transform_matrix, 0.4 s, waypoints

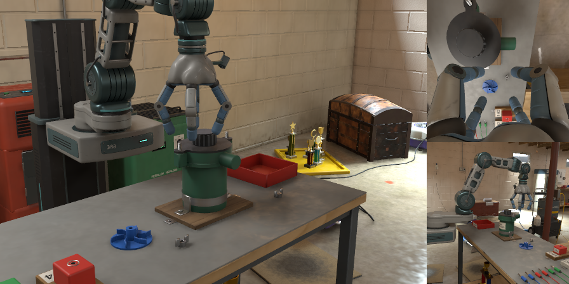R 621 -49 236, 1 0 -100, 76 -65 1, 80, tips 0 -49 158, 49 0 158, 0 50 157, -49 0 158. Base. Camera 1438 -670 486, -74 62 -27, 64 77 0
matrix: 0.647 0.762 0.010 0.621 0.762 -0.647 0.000 -0.049 0.006 0.008 -1.000 0.236; gripper: 0.080; thumb: 0.000 -0.049 0.158; index: 0.049 0.000 0.158; middle: 0.000 0.050 0.157; ring: -0.049 0.000 0.158
base: 0.000 0.000 0.000

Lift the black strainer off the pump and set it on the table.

matrix: 0.647 0.763 0.001 0.563 0.763 -0.647 0.002 0.024 0.002 0.000 -1.000 0.242; thumb: 0.000 -0.049 0.157; middle: 0.000 0.049 0.158
